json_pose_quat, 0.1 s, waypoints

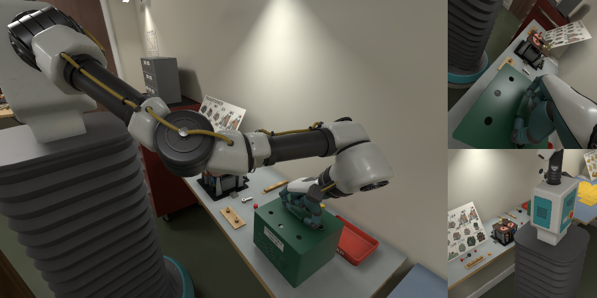R 358 -558 937, 0 0 -100, 17 99 0, 25, tips 16 20 107, 16 74 108, 7 45 63, -10 42 56, -22 41 51. Base. Camera -36 -743 1333, 58 69 -44, 76 -65 -3
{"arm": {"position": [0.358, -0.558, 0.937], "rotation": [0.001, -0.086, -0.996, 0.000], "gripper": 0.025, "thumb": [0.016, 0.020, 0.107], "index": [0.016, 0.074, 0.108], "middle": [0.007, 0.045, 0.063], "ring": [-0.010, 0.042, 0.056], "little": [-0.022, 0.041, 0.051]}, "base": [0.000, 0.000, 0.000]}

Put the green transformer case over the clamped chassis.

{"arm": {"position": [0.365, -0.543, 0.952], "rotation": [0.005, -0.090, -0.996, -0.001], "gripper": 0.010, "thumb": [0.017, 0.035, 0.103], "index": [0.019, 0.060, 0.103], "middle": [0.007, 0.044, 0.063], "ring": [-0.011, 0.042, 0.056], "little": [-0.021, 0.040, 0.052]}}
